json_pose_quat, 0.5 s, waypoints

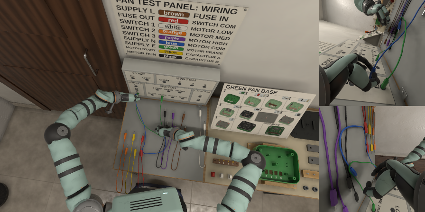R 517 12 61, 63 13 -76, -20 98 0, 10, tips 15 24 91, 15 56 92, 5 36 63. L 652 180 94, 49 -29 -82, 0 94 -34, 1, tips 17 -30 90, 17 -49 92, 5 -38 52. Base. Camera 223 -11 1146, 35 5 -93, 14 -99 0
{"right": {"position": [0.517, 0.012, 0.061], "rotation": [0.342, -0.097, 0.934, 0.034], "gripper": 0.010, "thumb": [0.015, 0.024, 0.091], "index": [0.015, 0.056, 0.092], "middle": [0.005, 0.036, 0.063]}, "left": {"position": [0.652, 0.180, 0.094], "rotation": [0.252, -0.045, 0.952, -0.166], "gripper": 0.001, "thumb": [0.017, -0.030, 0.090], "index": [0.017, -0.049, 0.092], "middle": [0.005, -0.038, 0.052]}, "base": [0.000, 0.000, 0.000]}

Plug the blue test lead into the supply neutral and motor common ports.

{"right": {"position": [0.517, 0.012, 0.060], "thumb": [0.016, 0.024, 0.091]}, "left": {"position": [0.662, 0.175, 0.095], "gripper": 0.000, "thumb": [0.018, -0.039, 0.085], "index": [0.017, -0.040, 0.087], "middle": [0.006, -0.038, 0.052]}, "base": [0.000, 0.001, 0.000]}
